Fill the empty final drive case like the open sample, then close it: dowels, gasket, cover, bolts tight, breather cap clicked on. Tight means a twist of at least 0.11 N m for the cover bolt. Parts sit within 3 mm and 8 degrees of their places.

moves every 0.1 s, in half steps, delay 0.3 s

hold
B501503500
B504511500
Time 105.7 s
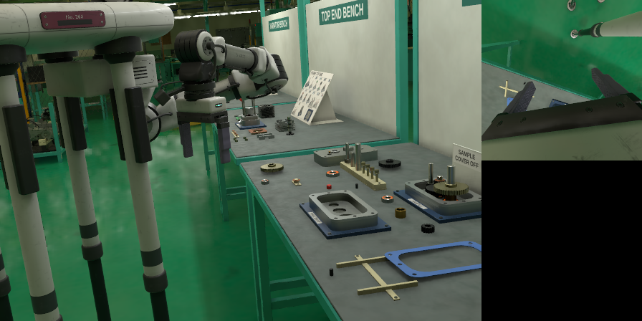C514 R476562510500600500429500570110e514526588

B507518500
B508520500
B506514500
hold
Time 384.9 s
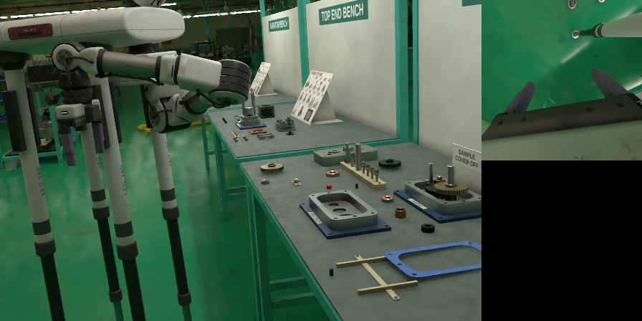C514 R405562533500600500525500597110e493526538

hold
hold
hold
hold
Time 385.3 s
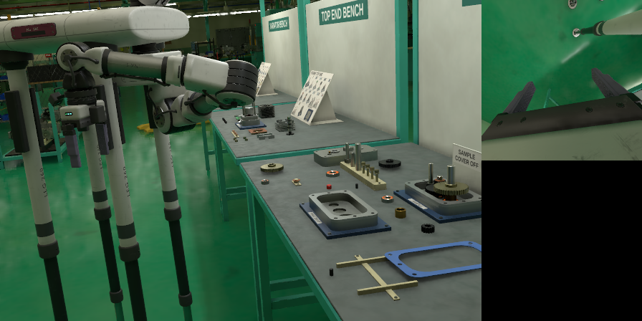C514 R407562531500600500525500597110e494526536

hold
hold
hold
B506498500
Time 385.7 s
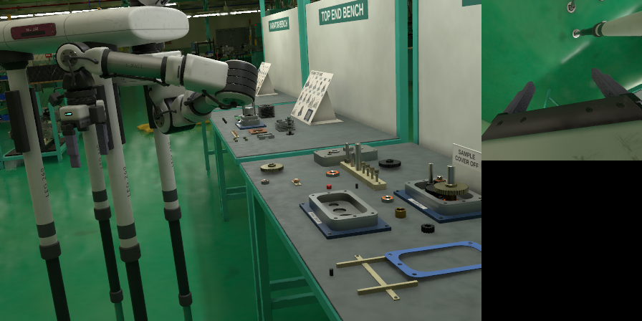C514 R407562531500600500525500597110e494526536

B516494500
B523491500
B519493500
hold
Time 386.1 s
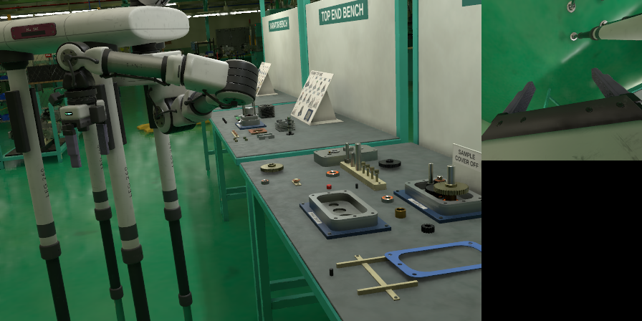C514 R409562529501600500525500597110e497526534

hold
hold
hold
hold
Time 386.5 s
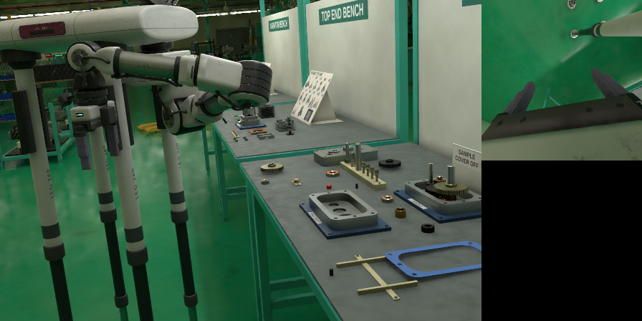C514 R414562526500600500525500597110e501526531

hold
hold
hold
hold
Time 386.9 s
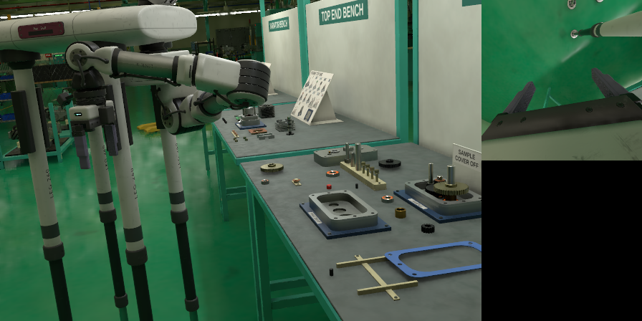C514 R414562526500600500525500597110e501526532

B494504500
B485509500
B480512500
B484509500
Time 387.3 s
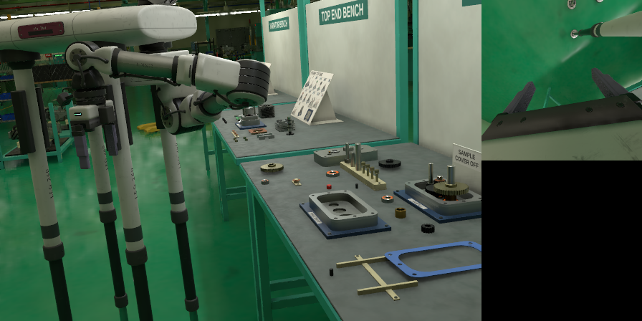C514 R413562526500600500525500597110e501526532

hold
hold
hold
hold
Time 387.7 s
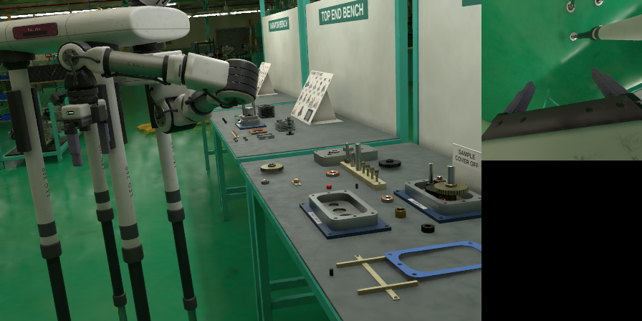C514 R407562532501600500525500597110e495526537

hold
hold
hold
B503498500
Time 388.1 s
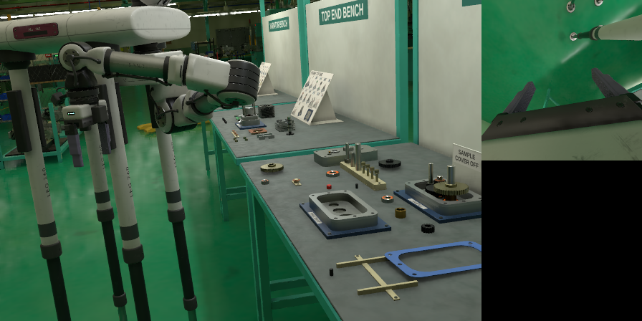C514 R408562532500600500525500597110e495526537

B511492500
B519487500
B519486500
hold
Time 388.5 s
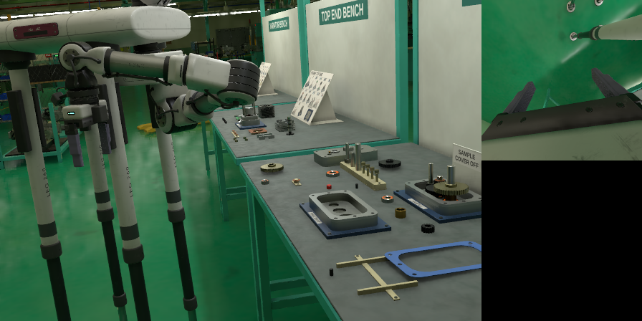C514 R409562530501600500525500597110e497526535

hold
hold
hold
hold
